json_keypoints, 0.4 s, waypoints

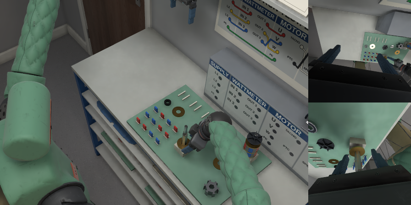R 585 -136 92, -23 39 -89, -86 -51 0, 68. L 777 220 399, 0 0 -100, 0 -100 0, 110. Camera 94 -678 1246, 33 53 -78, 85 -53 0
{"right": {"points": [612.5, -182.7, 199.1, 622.9, -113.8, 92.0, 547.3, -158.9, 91.8]}, "left": {"points": [776.9, 220.0, 518.7, 776.7, 155.1, 398.7, 776.7, 285.1, 398.7]}}

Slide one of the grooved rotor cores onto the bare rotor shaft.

{"right": {"points": [603.6, -335.6, 195.0, 603.1, -266.2, 87.7, 535.1, -322.2, 88.0]}, "left": {"points": [776.4, 218.3, 519.3, 776.3, 153.4, 399.2, 776.2, 283.4, 399.4]}}
